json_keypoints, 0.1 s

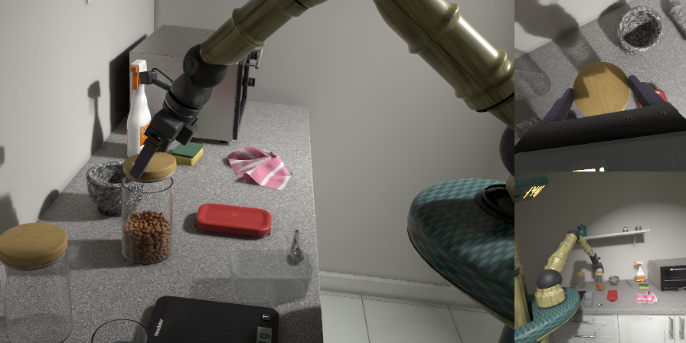R 610 355 210, 39 25 -89, 56 -83 2, 99. Camera -215 863 654, 65 -63 -43, -66 -75 9
{"arm": {"points": [563.1, 325.2, 317.0, 576.3, 403.7, 209.4, 642.7, 305.6, 211.2]}}

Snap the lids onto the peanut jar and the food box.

{"arm": {"points": [571.5, 334.8, 312.8, 580.8, 404.6, 201.5, 641.6, 314.6, 203.1]}}
